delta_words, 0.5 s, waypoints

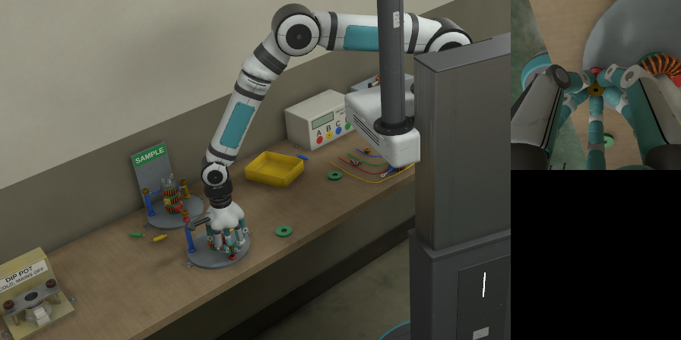R -213 1030 1329, 0 100 0, 42 0 91, 17, tips 0 -16 147, 15 -5 146, 10 13 146, -9 13 146, -16 -4 146. Base. Camera 1078, -7 51 86, 99 14 0

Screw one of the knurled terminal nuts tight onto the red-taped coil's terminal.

R up 1 cw 47 close 15t500509495i490506494m492491494r505489494l513501494 B500500500
